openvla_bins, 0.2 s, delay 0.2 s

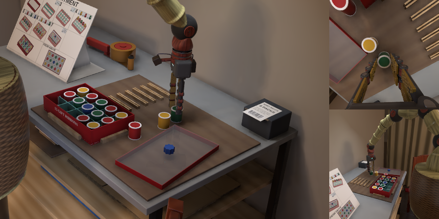R 42 -14 1777, -7 87 49, -18 -49 85, 39. Base. Camera 913, 7 -87 -49

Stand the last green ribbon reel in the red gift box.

127 107 115 128 128 128 58 128 128 128
